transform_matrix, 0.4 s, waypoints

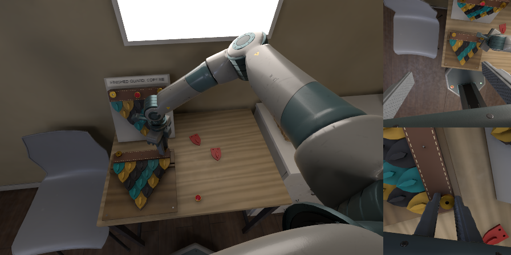R 593 -76 72, 0 0 -100, 77 -64 0, 26. L 611 170 690, 0 0 -100, 0 -100 0, 128. Base. Head -21 50. Camera 129 -28 766, 59 -24 -77, -37 -93 0
right matrix: 0.643 0.766 0.002 0.593 0.766 -0.643 -0.004 -0.076 -0.002 0.004 -1.000 0.072; gripper: 0.026
left matrix: 1.000 0.001 -0.002 0.611 0.001 -1.000 0.000 0.170 -0.002 0.000 -1.000 0.690; gripper: 0.128
base: 0.000 0.000 0.000
head: -0.375 0.873

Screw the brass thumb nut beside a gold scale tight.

right matrix: 0.993 -0.118 -0.004 0.593 -0.118 -0.993 -0.005 -0.076 -0.003 0.005 -1.000 0.072; gripper: 0.000
left matrix: 1.000 0.001 -0.001 0.611 0.001 -1.000 0.001 0.170 -0.001 -0.001 -1.000 0.690
